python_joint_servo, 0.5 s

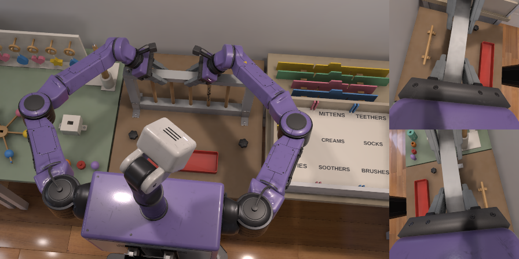R joints 84 29 84 70 108 66 -83, 601 -24 260, -1 67 -74, 100 2 0, 39. L joints 84 36 83 74 109 66 -83, 599 72 259, 1 -67 -74, -100 -2 0, 39. Torso joints 810. Base. Camera -187 -130 1648, 39 4 -92, 10 -99 -1
right.servo_j([1.469, 0.500, 1.464, 1.215, 1.891, 1.150, -1.444])
right.gripper.move(0.039)
left.servo_j([1.474, 0.627, 1.455, 1.290, 1.899, 1.149, -1.457])
left.gripper.move(0.039)
torso.move(0.810)
base.move(0.000, 0.000, 0.000)

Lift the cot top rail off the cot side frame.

right.servo_j([1.551, 0.520, 1.476, 1.257, 1.886, 1.212, -1.400])
right.gripper.move(0.020)
left.servo_j([1.558, 0.645, 1.467, 1.324, 1.890, 1.214, -1.416])
left.gripper.move(0.020)
